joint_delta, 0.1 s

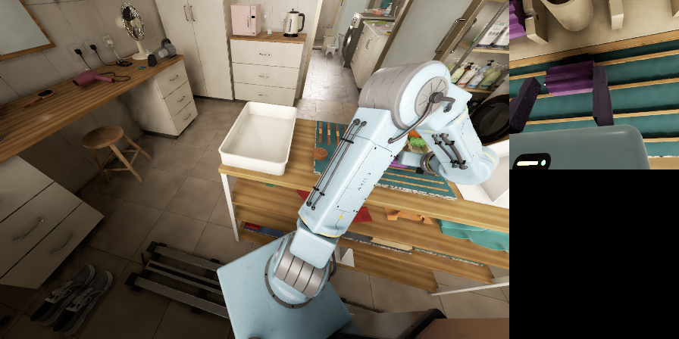R joints 55 31 -50 111 69 71 45, 163 -546 56, 59 -47 -66, -63 -78 0, 66. Torso joints 328. Base. Camera 11 151 494, 60 -28 -75, -43 -91 0

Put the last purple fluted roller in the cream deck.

R498507503499510497498500 B500500500
